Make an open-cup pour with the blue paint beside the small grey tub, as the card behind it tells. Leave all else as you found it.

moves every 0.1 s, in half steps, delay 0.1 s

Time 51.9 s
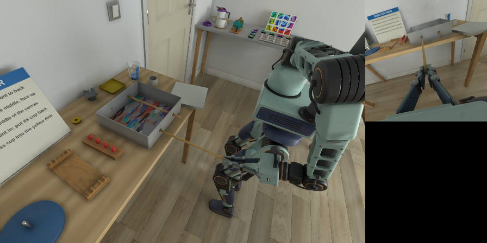C544 R560651354418538542545499589008e585542331

hold
hold
R479498509
R455498522
R436500533
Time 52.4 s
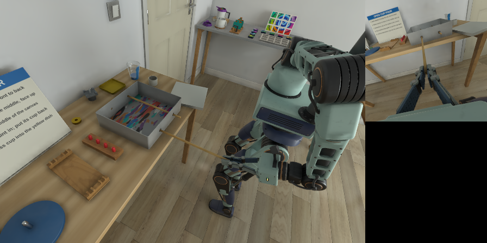C544 R557651356418538542545499589008e583541333

R431500536e457492523
R426498539
R422498541
R424498540498498501500
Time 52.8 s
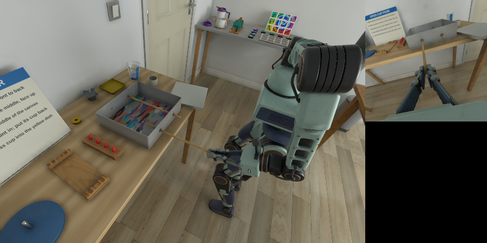C544 R541651364418538542545498589008e573538338

R424498537
R429498536
R434500534
R446500529
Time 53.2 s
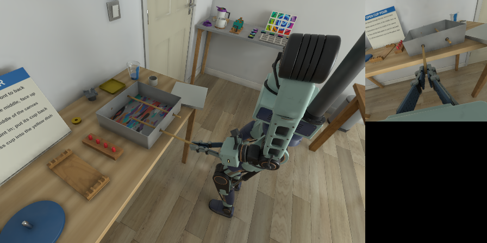C544 R527650371417538541544499590008e567537342

R458498522
R476498512
hold
R500500500
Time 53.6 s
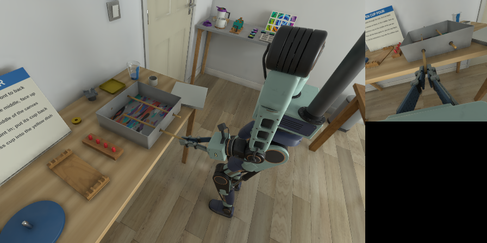C544 R518650376417539541544499590008e563536346

hold
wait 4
R484502508503500500500
R466504518504500502500
R455504522
